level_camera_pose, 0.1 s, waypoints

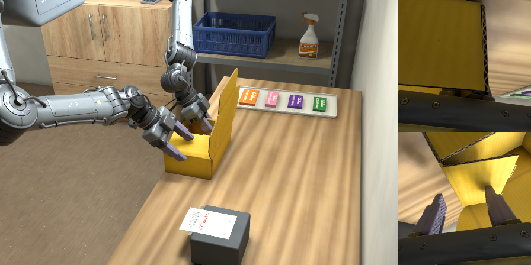R -57 687 1055, 67 74 8, 29 -36 89, 63. L 27 756 1248, 56 82 -14, 31 -6 95, 15. Base. Camera 784, -1 52 85, 100 2 0
R486672514567574508529464589063 L507689562556582486531494595015 B500500500

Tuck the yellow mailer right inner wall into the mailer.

R487675516570569519526451583063 L506690562558581487531493595010
